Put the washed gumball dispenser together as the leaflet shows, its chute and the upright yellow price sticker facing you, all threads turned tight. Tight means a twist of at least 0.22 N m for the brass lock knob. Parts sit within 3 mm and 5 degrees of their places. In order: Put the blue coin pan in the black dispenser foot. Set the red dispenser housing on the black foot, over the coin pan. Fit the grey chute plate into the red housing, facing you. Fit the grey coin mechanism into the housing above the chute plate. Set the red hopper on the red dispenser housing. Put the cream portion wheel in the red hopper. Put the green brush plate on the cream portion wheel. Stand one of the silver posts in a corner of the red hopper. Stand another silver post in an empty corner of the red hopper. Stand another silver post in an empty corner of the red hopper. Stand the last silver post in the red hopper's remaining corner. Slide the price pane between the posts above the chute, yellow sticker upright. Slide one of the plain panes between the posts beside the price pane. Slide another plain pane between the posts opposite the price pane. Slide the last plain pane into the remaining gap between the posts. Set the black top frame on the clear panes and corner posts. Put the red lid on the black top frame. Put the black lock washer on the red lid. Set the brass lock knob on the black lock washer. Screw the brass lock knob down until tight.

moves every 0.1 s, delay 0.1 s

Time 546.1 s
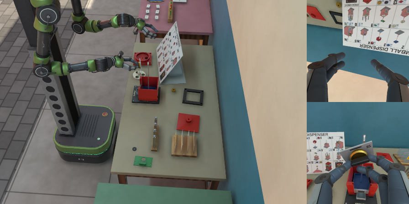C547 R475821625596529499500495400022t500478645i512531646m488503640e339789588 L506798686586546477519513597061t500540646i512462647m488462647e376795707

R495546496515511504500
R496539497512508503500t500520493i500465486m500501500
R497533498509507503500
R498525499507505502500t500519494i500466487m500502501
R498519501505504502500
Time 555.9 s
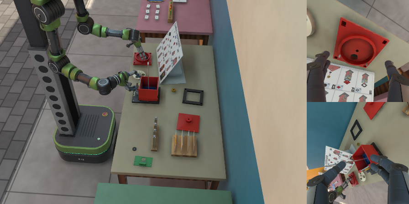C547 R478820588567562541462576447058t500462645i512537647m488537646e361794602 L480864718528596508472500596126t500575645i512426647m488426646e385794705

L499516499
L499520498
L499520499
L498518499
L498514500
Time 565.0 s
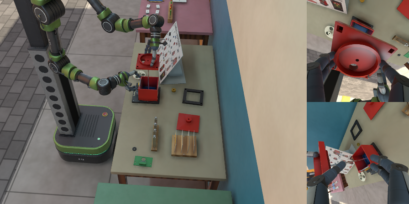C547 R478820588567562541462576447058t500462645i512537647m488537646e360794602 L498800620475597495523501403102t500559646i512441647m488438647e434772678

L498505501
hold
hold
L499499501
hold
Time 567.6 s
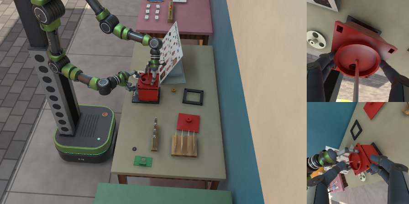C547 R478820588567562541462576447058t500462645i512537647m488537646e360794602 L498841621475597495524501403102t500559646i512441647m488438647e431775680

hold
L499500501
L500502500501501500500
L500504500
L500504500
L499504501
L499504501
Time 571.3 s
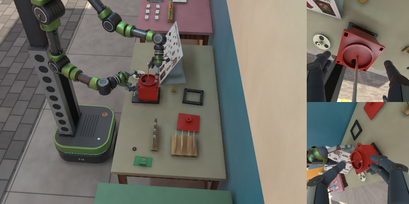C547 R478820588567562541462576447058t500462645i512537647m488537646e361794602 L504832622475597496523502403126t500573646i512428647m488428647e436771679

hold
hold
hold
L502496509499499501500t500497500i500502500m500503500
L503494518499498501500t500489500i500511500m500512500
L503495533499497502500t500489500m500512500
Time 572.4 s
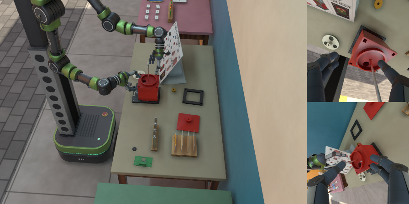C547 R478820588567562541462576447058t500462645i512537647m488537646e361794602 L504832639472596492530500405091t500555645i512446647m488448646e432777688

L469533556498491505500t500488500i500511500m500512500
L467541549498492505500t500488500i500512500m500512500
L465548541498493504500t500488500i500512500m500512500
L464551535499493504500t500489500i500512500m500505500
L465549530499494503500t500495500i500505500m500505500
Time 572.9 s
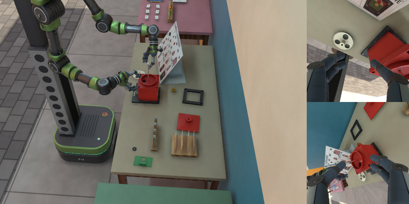C547 R478820588567562541462576447058t500462645i512537647m488537646e361794602 L492845660467593484541499409054t500537646i512463647m488467646e418786699

L469544526499495503500t500496500i500505500
L474536520499496502500t500494498i500505499m500506499
L479528516499497501500t500498500i500503500m500501500
L485521511500497501500t500494499i500505499m500505499
L490514507t500501501i500499500m500499501
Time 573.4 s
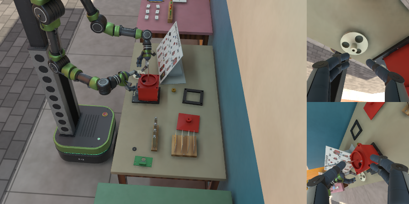C547 R478820588567562541462576447058t500462645i512537647m488537646e361794602 L480862670465591480547500412038t500528645i512472646m488473646e408790703

L494508504i500499500
L496504502
Lm500499500
Lt500501500
hold
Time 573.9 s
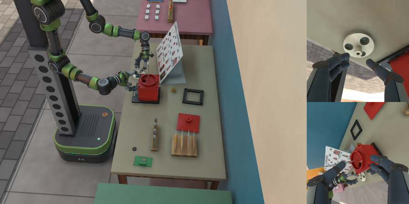C547 R478820588567562541462576447058t500462645i512537647m488537646e361794602 L478866672465591480549500413039t500528646i512472646m488472647e406791704

hold
hold
hold
L500500499
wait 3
L499505500
L499511500
L499518500
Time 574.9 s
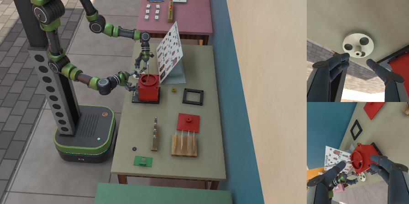C547 R478820588567562541462576447058t500462645i512537647m488537646e361794602 L478866671465591480549500413040t500529646i512472646m488472647e406791704

L499522500
L499520500
L499515500
hold
hold
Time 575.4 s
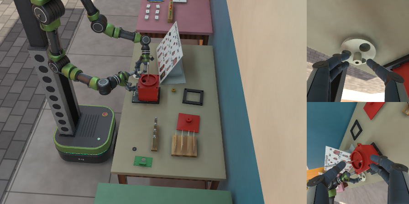C547 R478820588567562541462576447058t500462645i512537647m488537646e361794602 L478874671464591480549500413040t500529646i512472646m488472647e409790704

hold
L499500500
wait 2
Lt500495500i500504500m500504500
Li500505500m500505500
Lt500495500m500505500
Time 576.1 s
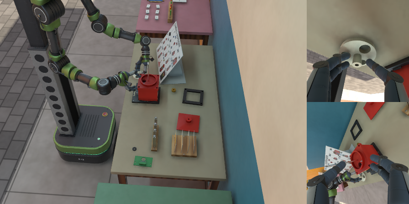C547 R478820588567562541462576447058t500462645i512537647m488537646e361794602 L478875671465591480549500413036t500527646i512474646m488474647e410790704

Lt500495500i500505500m500505500
Lt500495500i500505500m500505500
Lt500495500m500505500
Lt500495500i500505500m500505500
Lt500495500i500505500m500505500
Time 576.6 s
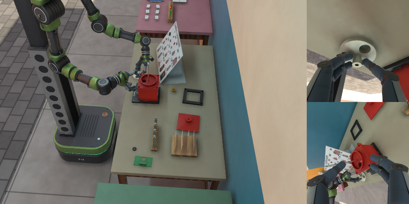C547 R478820588567562541462576447058t500462645i512537647m488537646e361794602 L478875671465591480549500413021t500519646i512481646m488481647e410790704

Lt500495500m500505500
Lt500497500i500505500m500505500
Li500501500m500501500
Lt500487494i500509496m500510496
Lt500475487i500518492m500519491
Lt500468481i500524488m500526487
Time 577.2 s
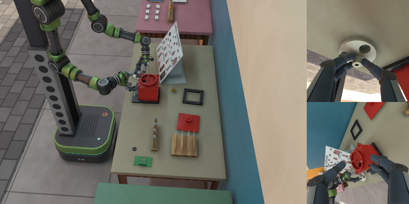C547 R478820588567562541462576447058t500462645i512537647m488537646e361794602 L478875671465591480549500413013t500515646i512485646m488485647e410790704

Lt500470482
Li500524488
hold
L499500500499500500500t500472483
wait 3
L499495500
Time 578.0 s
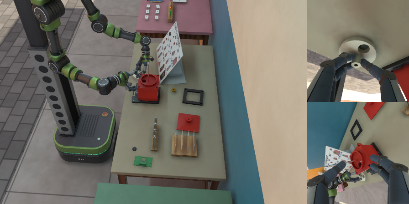C547 R478820588567562541462576447058t500462645i512537647m488537646e361794602 L478875671464591480549500413010t500513644i512486646m488486646e410790704

L499487500
L501472498
L504456496t500473485i500525488m500526487
L507442491500501500500
L508434485
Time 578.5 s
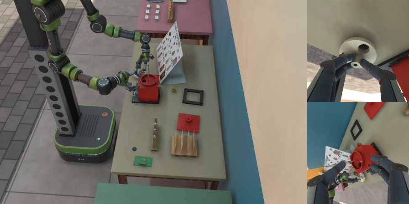C547 R478820588567562541462576447058t500462645i512537647m488537646e361794602 L479868671465591480549500413009t500512643i512486646m488486647e408790704

L506431478
L504431472500501501500
L500434465
L497436461499502500500
L495438457
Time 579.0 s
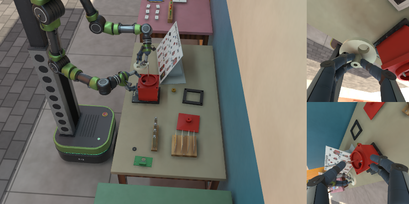C547 R478820588567562541462576447058t500462645i512537647m488537646e361794602 L481842662464591480548500412009t500512643i512486646m488486647e407791702

L494439455500502500500
L496439454t500474486i500525487m500527486
L498439454500501501500
L502438456499501501500
L505437459
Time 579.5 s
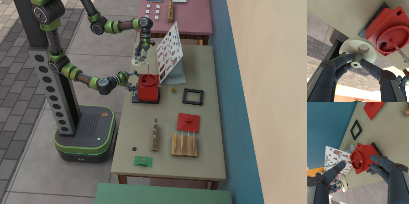C547 R478820588567562541462576447058t500462645i512537647m488537646e361794602 L480818645464591481546500411009t500512643i512486646m488486646e412788696

L509438460499502500500
L513442460
L522458462500502500500
L530476466
L532492473
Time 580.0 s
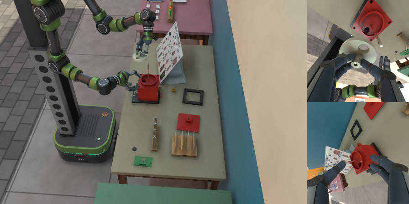C547 R478820588567562541462576447058t500462645i512537647m488537646e361794602 L484796628464591482544500410009t500512643i512486646m488486646e425781686

L529500480
L522504488
L514504494
L507504498
hold
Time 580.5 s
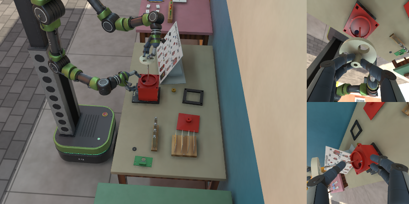C547 R478820588567562541462576447058t500462645i512537647m488537646e361794602 L495795620463591482544500410009t500512643i512486646m488486646e434773680

hold
hold
Lt500475487i500526487m500527485
hold
hold
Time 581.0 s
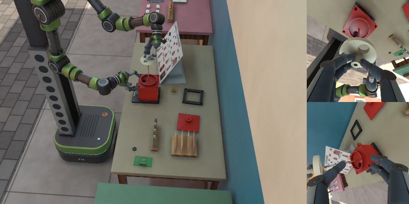C547 R478820588567562541462576447058t500462645i512537647m488537646e361794602 L496796620463591482544500410009t500512644i512486646m488486646e435773680

hold
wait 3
L499499501503503499500
L499498499509508497500
L498498498511510497500
L498498498
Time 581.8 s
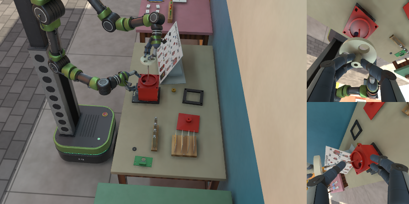C547 R478820588567562541462576447058t500462645i512537647m488537646e361794602 L496796620464592486541502409009t500512644i512486646m488486646e435772679

L498500499
L499502501
L499504501
L499505501
L499506501
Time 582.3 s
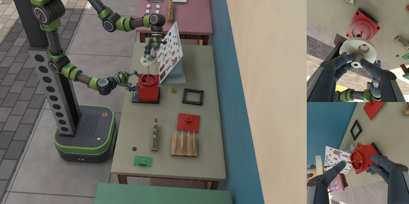C547 R478820588567562541462576447058t500462645i512537647m488537646e361794602 L496796619465593495535508407009t500512644i512486646m488486646e437770677

L499506501
L499507501
L499507501
L499507501
L499506501
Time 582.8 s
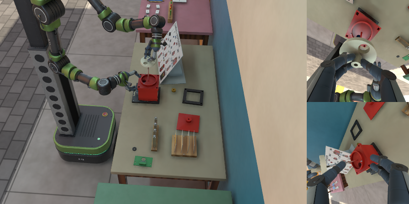C547 R478820588567562541462576447058t500462645i512537647m488537646e361794602 L496799619465593495535508407009t500512644i512486646m488486646e436771677

L499506501
L499506501
L499506501
L499506501
L499505501t500475488i500526486m500527485
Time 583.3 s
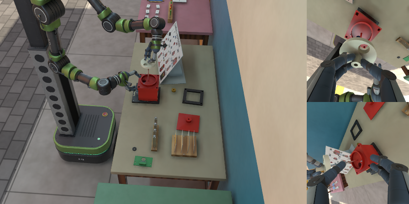C547 R478820588567562541462576447058t500462645i512537647m488537646e361794602 L496802619465593495535508407009t500512644i512486646m488486646e435771677

L499503501500500499500
hold
hold
hold
L499502501
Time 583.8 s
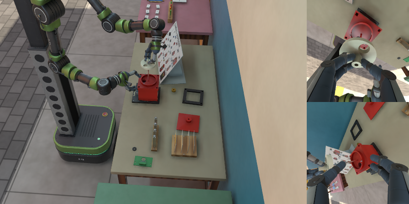C547 R478820588567562541462576447058t500462645i512537647m488537646e361794602 L496804619465594495535508407009t500513644i512487646m488487646e435772677

L499507501
L498514501
L498520501
L498530501
L499540501
